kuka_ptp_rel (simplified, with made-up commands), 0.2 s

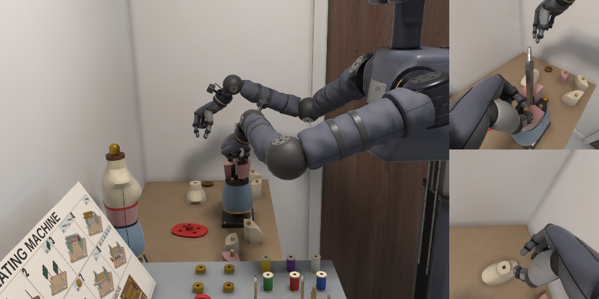R joints 36 50 -17 92 38 -78 52, 619 -431 261, 15 21 -97, 82 -58 0, 10, tips 15 29 124, 15 65 126, 6 43 74, -10 40 66, -22 39 60. L joints 70 9 -85 93 54 -47 69, 471 -201 240, -28 -47 -84, -86 51 0, 0, tips 16 -37 124, 16 -58 125, 6 -45 63, -10 -43 56, -22 -42 51. Torso joints 716. Base. Camera 488 1152 680, 3 -96 -29, -100 -2 -3

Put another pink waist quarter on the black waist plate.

R: PTP_REL {A1 0.00, A2 0.01, A3 0.00, A4 0.06, A5 -0.01, A6 -0.04, A7 0.04}
R: GRIP(10.3)
L: PTP_REL {A1 -0.65, A2 -0.79, A3 0.05, A4 -0.27, A5 -2.41, A6 -0.68, A7 2.41}
